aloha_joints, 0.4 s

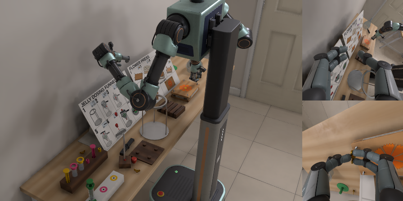R joints -45 29 118 7 -78 -58, 158 -396 84, -7 -26 -96, 23 93 -27, 3, tips 0 -12 130, 12 8 130, -12 8 130. L joints 2 30 124 83 -92 63, 399 134 387, 6 -80 -59, -89 -32 34, 25, tips 0 22 145, 12 -20 146, -12 -21 146. Torso joints 914. Base. Camera -539 1472 1229, 41 -72 -56, -87 -50 1
[0.035, 0.518, 2.160, 1.450, -1.605, 1.091, 0.20, 0.000, 0.022, 0.145, 0.012, -0.020, 0.146, -0.012, -0.021, 0.146, -0.789, 0.500, 2.053, 0.120, -1.357, -1.017, 0.02, 0.000, -0.012, 0.130, 0.012, 0.008, 0.130, -0.012, 0.008, 0.130, 0.914, 0.000, 0.000, 0.000]

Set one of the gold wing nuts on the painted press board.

[0.036, 0.517, 2.160, 1.449, -1.606, 1.091, 0.20, 0.000, 0.022, 0.145, 0.012, -0.020, 0.146, -0.012, -0.021, 0.146, -0.771, 0.442, 1.983, 0.080, -1.306, -1.056, 0.00, 0.000, -0.006, 0.126, 0.012, 0.005, 0.128, -0.012, 0.004, 0.128, 0.914, 0.000, 0.000, 0.000]
